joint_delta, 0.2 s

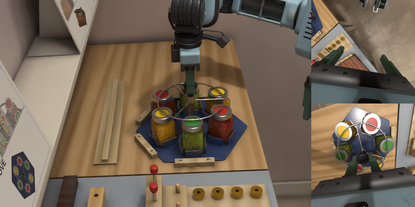R joints -47 96 91 114 98 -104 74, 399 -451 147, 0 0 -100, 68 74 0, 32. L joints 143 7 -85 88 -65 98 -97, 431 -32 252, 0 0 -100, 0 100 0, 110. Torso joints 389. Base. Camera 1119 285 805, -52 -64 -57, -74 66 -6

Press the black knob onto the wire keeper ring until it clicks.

R498499497501498504500490 L500500500499500500500500 B500500500
